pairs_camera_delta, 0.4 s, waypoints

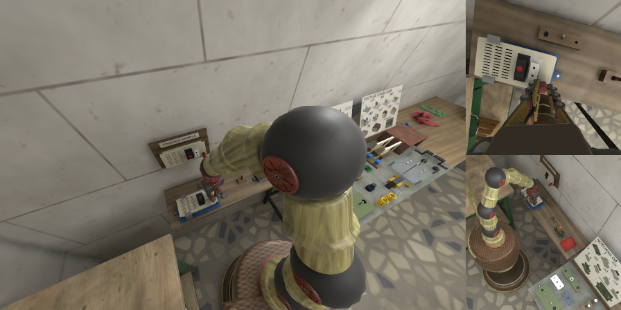R -97 207 787, -7 59 80, 75 -50 43, 17. Camera 1723, 0 -65 -76

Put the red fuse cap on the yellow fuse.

position x=-1 y=+0 z=+2 rotation rx=-3.3 ry=+2.1 rz=-1.7 grip=-4
